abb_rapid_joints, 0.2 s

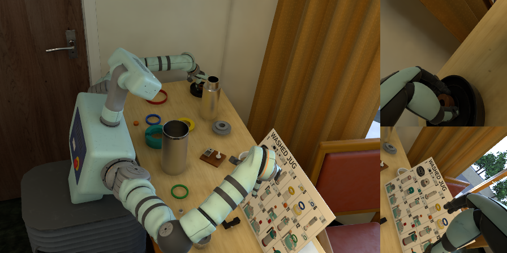R joints 86 107 -39 98 145 -96 24, 489 -386 347, 0 0 -100, 88 47 -1, 81, tips 13 -10 103, 18 89 104, 3 90 105. L joints 48 72 -26 71 85 -61 21, 638 511 28, 2 7 -100, -100 0 -2, 24, tips 14 -19 104, 18 -53 105, 3 -58 105. Torso joints 136. Base. Camera -42 -1066 1290, 28 69 -67, 95 -31 7
T_ROB_R: MoveAbsJ [86.0,106.7,-38.5,97.9,144.8,-95.8,24.3], vmax, fine, tool0;
T_ROB_R: g_MoveTo 80.6;
T_ROB_R: Set_thumb [12.7,-10.4,103.3];
T_ROB_R: Set_index [17.8,89.1,104.3];
T_ROB_R: Set_middle [3.4,89.7,105.3];
T_ROB_L: MoveAbsJ [48.3,72.4,-26.3,70.9,85.3,-61.0,20.6], vmax, fine, tool0;
T_ROB_L: g_MoveTo 23.8;
T_ROB_L: Set_thumb [13.8,-19.0,104.4];
T_ROB_L: Set_index [17.6,-52.7,104.7];
T_ROB_L: Set_middle [3.5,-58.1,104.7];
Set_torso [136.2];
Set_base [0.0,0.0,0.0];

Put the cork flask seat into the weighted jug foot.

T_ROB_R: Set_thumb [12.6,-10.3,103.3];
T_ROB_R: Set_index [17.8,89.0,104.3];
T_ROB_R: Set_middle [3.4,89.6,105.3];
T_ROB_L: MoveAbsJ [48.1,72.1,-26.3,70.8,85.0,-60.5,20.4], vmax, fine, tool0;
T_ROB_L: g_MoveTo 9.0;
T_ROB_L: Set_thumb [13.7,-28.4,102.7];
T_ROB_L: Set_index [17.5,-51.7,104.4];
T_ROB_L: Set_middle [3.9,-50.3,102.0];
Set_base [0.0,0.1,0.0];
